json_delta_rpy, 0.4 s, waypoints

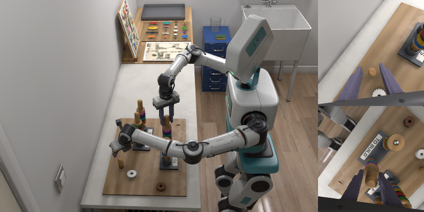R 461 41 218, 0 0 -100, 86 50 0, 41. L 703 177 124, 31 -35 -88, -76 -65 -1, 47. Base. Camera 386 1319 1335, 7 -78 -62, -100 -6 -4

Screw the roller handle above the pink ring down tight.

{"right": {"position": {"x": 0.0, "y": 0.0, "z": -0.9}, "rotation": {"roll": 0.0, "pitch": 0.0, "yaw": -5.2}, "grip": 0.01}, "left": {"position": {"x": -0.1, "y": -0.1, "z": 0.2}}}
